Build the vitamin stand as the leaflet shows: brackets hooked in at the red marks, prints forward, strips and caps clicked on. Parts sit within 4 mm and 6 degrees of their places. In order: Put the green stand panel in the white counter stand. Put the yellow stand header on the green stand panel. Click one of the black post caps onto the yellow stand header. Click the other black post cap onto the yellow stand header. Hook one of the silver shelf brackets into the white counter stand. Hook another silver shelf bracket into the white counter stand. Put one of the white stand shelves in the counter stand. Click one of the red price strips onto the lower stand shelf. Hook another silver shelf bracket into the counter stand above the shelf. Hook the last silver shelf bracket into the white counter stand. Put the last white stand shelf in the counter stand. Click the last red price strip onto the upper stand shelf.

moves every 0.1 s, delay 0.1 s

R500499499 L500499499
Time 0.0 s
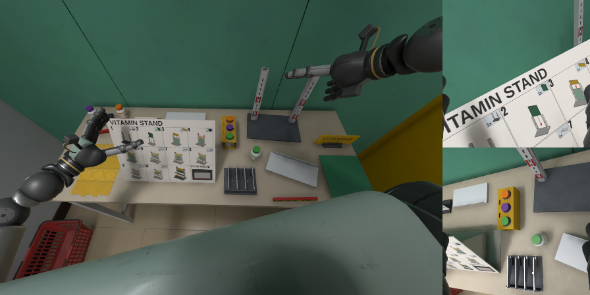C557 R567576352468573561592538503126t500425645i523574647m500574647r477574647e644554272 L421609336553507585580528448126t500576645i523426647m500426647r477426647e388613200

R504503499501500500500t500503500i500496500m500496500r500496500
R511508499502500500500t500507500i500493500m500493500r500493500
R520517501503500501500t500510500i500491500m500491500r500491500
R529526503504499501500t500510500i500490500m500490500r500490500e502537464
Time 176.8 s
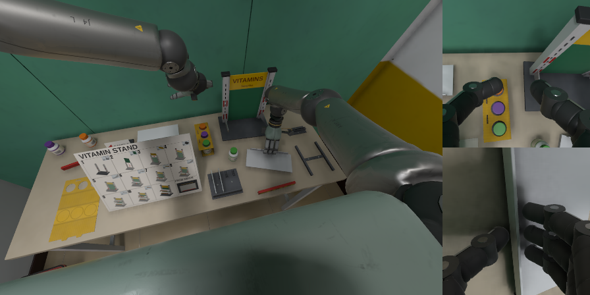C557 R562690367496592462489461408013t500484645i523515647m500515647r477514646e569581331 L480606384503571571599488508025t500522645i523398629m500480647r477398629e422516300

R499498497
hold
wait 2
Rt500502500i500498500m500497500r500498500
Rt500504500i500495500m500494500r500495500
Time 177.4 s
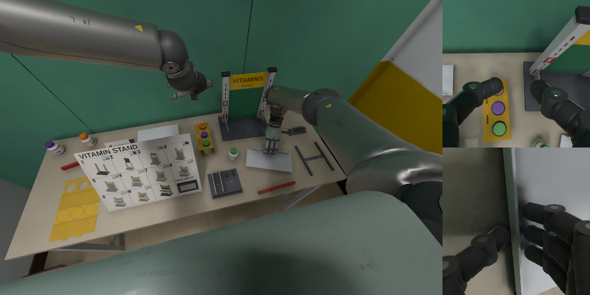C557 R562690367496592462490461408013t500484645i523515647m500514647r477514646e570581331 L480606384503571571599488508025t500522645i523398629m500480647r477398629e422516300

Rt500504500
Rt500504500i500495500m500494499r500495500
Rt500504500i500495500m500494499r500495500
Rt500504500i500495500m500495500r500495500
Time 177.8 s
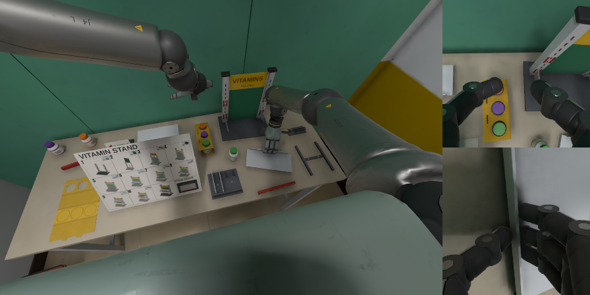C557 R562690367496592462490461408003t500488645i523509647m500508647r477509647e570581331 L480606384503571571599488508025t500522645i523398629m500480647r477398629e422516300

R499496496t500501500i500497500m500499500r500498500
R500492496t500516492i500492496m500492496r500493496
R500486496t500529481i500485491m500484491r500486492
R499479496t500535474i500481489m500480489r500482490
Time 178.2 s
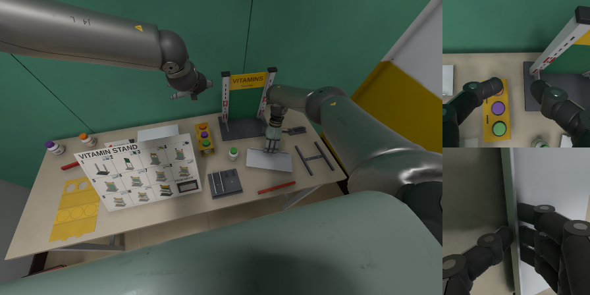C557 R562688366496592462490462408000t500490645i523507647m500506647r477506646e572580331 L480606384503571571599488508025t500522645i523398629m500480647r477398629e422516300

R499476497t500533476m500480489
R499478497i500481490r500480490
R499483497499500501500t500532478m500479489
hold
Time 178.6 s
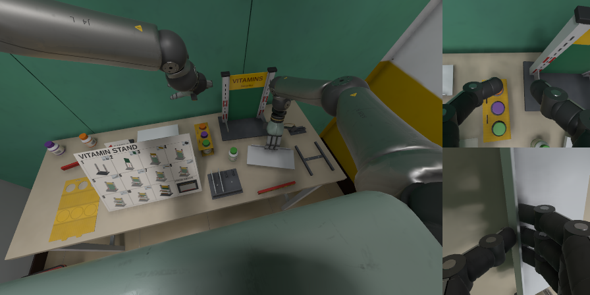C557 R562680366496593462490462408000t500492643i523506646m500506646r477506646e579573332 L480606384503571571599488508025t500522645i523398629m500480647r477398629e422516300

hold
R499498497
hold
hold
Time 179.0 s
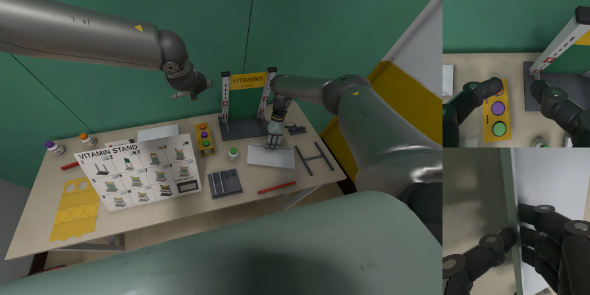C557 R562679366495592462490461408000t500492643i523506646m500506646r477506646e580572332 L480606384503571571599488508025t500522645i523398629m500480647r477398629e422516300

hold
hold
R499498498
R499499499
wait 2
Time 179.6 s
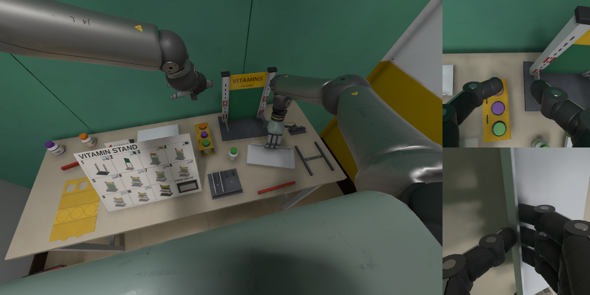C557 R562679367495592462490461408000t500492643i523506646m500506646r477506646e579572332 L480606384503571571599488508025t500522645i523398629m500480647r477398629e422516300

R500494494499504499500e502495499
R501490491499508500500e512490498
R502486488500513500500e524488496
R503482486500516500500e532488490
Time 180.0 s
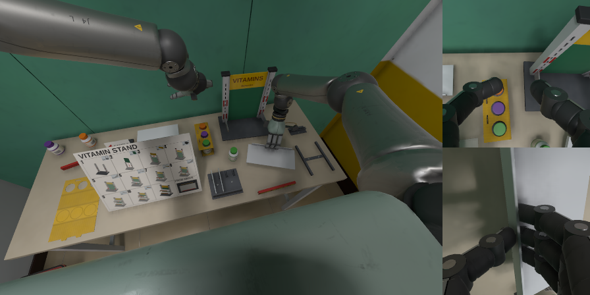C557 R563677365494592461485461409000t500492643i523506646m500506646r477506646e583569332 L480606384503571571599488508025t500522645i523398629m500480647r477398629e422516300

R503480485499518500500e532486488
R502480485499519501500e531486488
R501480484499519501500
R502480485499519500500
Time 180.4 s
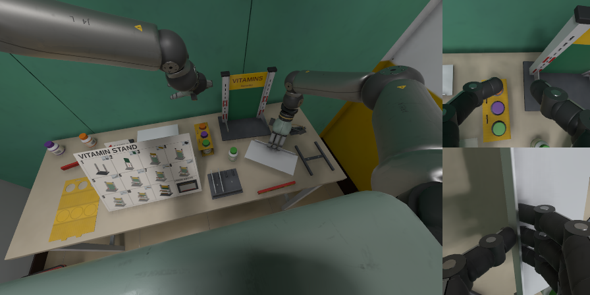C557 R564670360484592464461461417000t500492643i523506646m500506646r477506646e600563326 L480606384503571571599488508025t500522645i523398629m500480647r477398629e421516300

R502481485499519500500
R502480485499519501500t500531479m500478488r500480489
R502480485499519501500
R502480485499519500500
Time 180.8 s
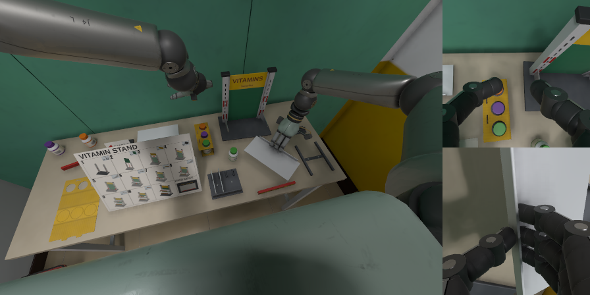C557 R565662354474592470439460432000t500492643i523506646m500506646r477506646e615560316 L480606384503571571599488508025t500522645i523398629m500480647r477398629e421516300

R499483486499519500500
R494487488500518501500
R486492490500518501500
R480496493499519501500
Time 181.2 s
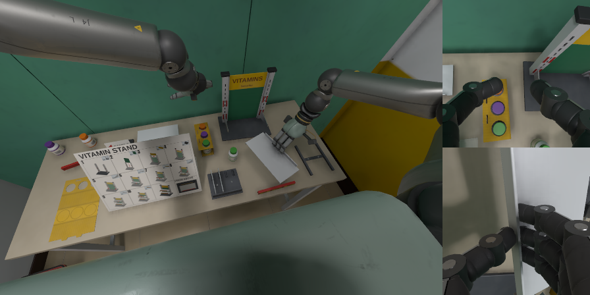C557 R564655349466592478422460452000t500492643i523506646m500506646r477506646e625558306 L480606384503571571599488508025t500522645i523398629m500480647r477398629e421516300

R478498493499519501500
R477498494500519501500
R478498493500519501500
R478498494500519501500
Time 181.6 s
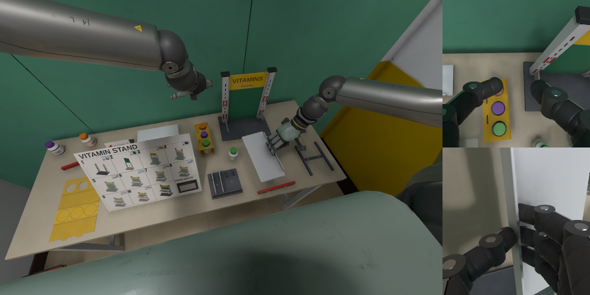C557 R556654347461591488412459477000t500492643i523506646m500506646r477506646e629560301 L480606384503571571599488508025t500522645i523398629m500480647r477398629e421516300

R481500498500519501500
R486501505500519501500
R490502512500519500500
R493503517500519500500
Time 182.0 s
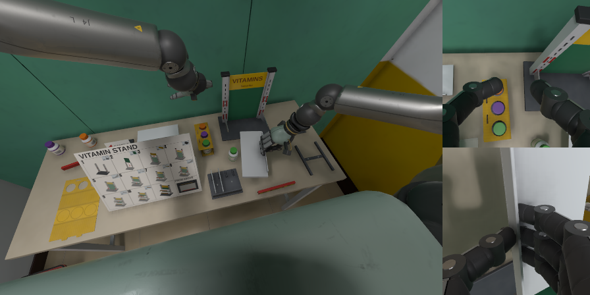C557 R548655347458591500409458503000t500492643i523506646m500506646r477506646e630561300 L480606384503571571599488508025t500522645i523398629m500480647r477398629e421516300

R495503520501519501500
R495503520501518501500
R495504519501519501500
R495503518501519500500
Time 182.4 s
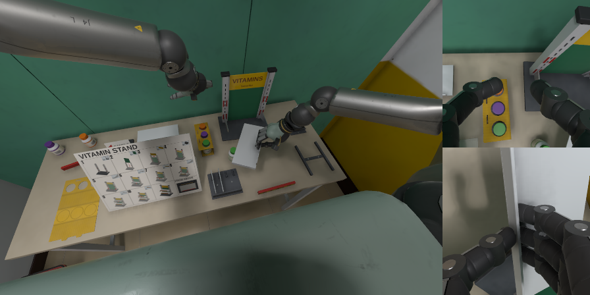C557 R545657356459591511414458529000t500492643i523507646m500506646r477506646e628563302 L480606384503571571599488508025t500522645i523398629m500480647r477398629e422516300

R495503519501519500500
R495503519501518501500
R494503520501518501500e489504512
R494503519501518500500
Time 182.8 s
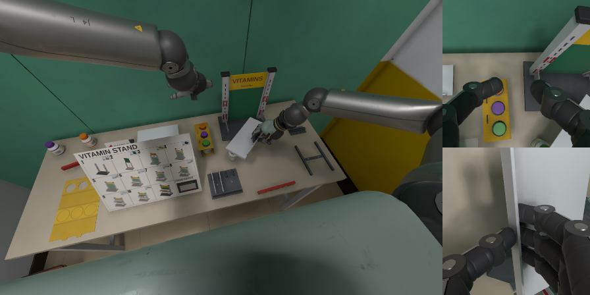C557 R543659365464590523426457552000t500492643i523506646m500506646r477506646e625566305 L480606384503571571599488508025t500522645i523398629m500480647r477398629e422516300

R494503519501519500500
R495504519501519500500
R495503519501518501500t500530480i500480490m500478487
R494503519501519501500
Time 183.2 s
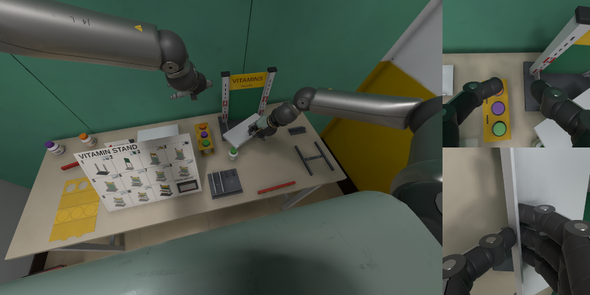C557 R541662375472590532444457571000t500492643i523506646m500506646r477506646e619568310 L480606384503571571599488508025t500522645i523398629m500480647r477398629e422516300

R494503519501519500500
R494503520501519500500
R494502520501518500500
R494502518501517500500
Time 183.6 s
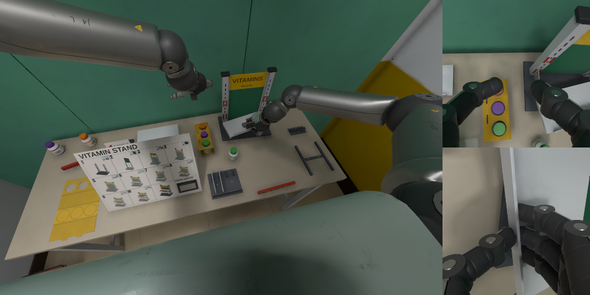C557 R538664386483590540470457585000t500492643i523506646m500506646r477506646e609573318 L480606384503571571599488508025t500522645i523398629m500480647r477398629e422516300

R495501513502514500500e481504512
R496500508502510500500
R498499503
R500499499
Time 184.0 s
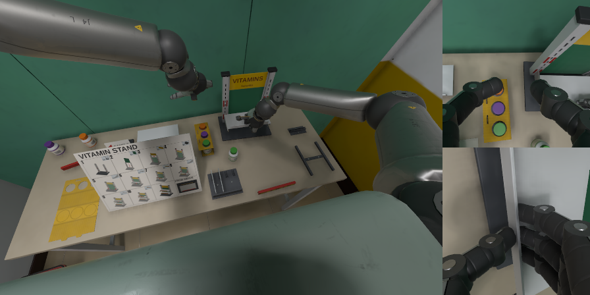C557 R537665391490590543486456589000t500492643i523506646m500506646r477506646e605574321 L480606384503571571599488508025t500522645i523398629m500480647r477398629e422516300

R500498498
hold
hold
hold
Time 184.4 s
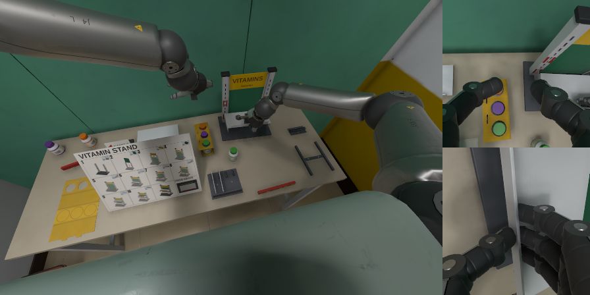C557 R537665391491590543487456589000t500492643i523506646m500506646r477506646e604574321 L480606384503571571599488508025t500522645i523398629m500480647r477398629e422516300

R498498500
hold
R499498500
hold
hold
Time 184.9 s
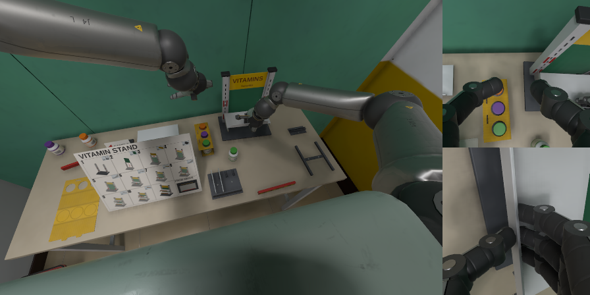C557 R537665392491590543487456589000t500492643i523506646m500506646r477506646e604574321 L480606384503571571599488508025t500522645i523398629m500480647r477398629e422516300

hold
R500500503499500499500
R500502507497499499500
R500503508496499499500
R500504507497500499500t500530481i500480489m500477486r500479488
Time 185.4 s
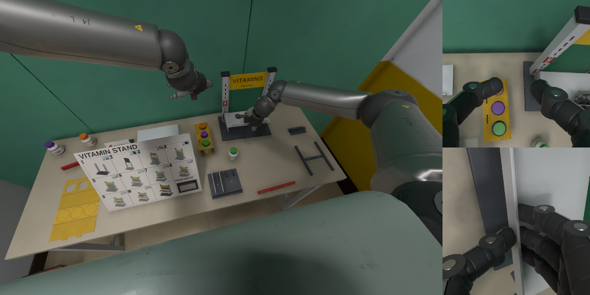C557 R537666394491591541486458590000t500492643i523506646m500506646r477506646e602575322 L480606384503571571599488508025t500522645i523398629m500480647r477398629e422516300

R500505504
R500505501
R499504500
R499503501
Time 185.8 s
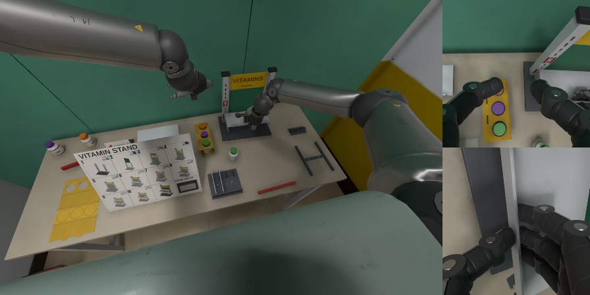C557 R537669396492592538485461591000t500491643i523506646m500506646r477506646e599576324 L480606384503571571599488508025t500522645i523398629m500480647r477398629e422516300

R499503502
R499503501502499500500
R499503500
R500504499503500500500
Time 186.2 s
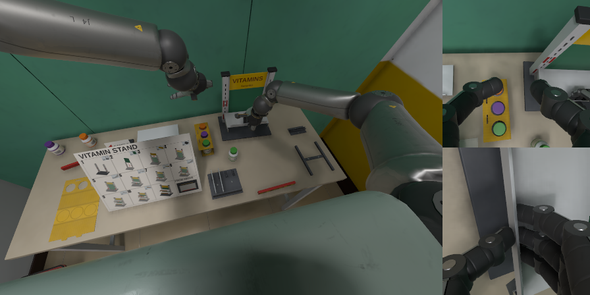C557 R537671397491592539485460591000t500491644i523506646m500505646r477505646e598577324 L480606384503571571599488508025t500522645i523398629m500480647r477398629e422516300

R500504499503501500500
R500504499503500500500
R500503499
hold
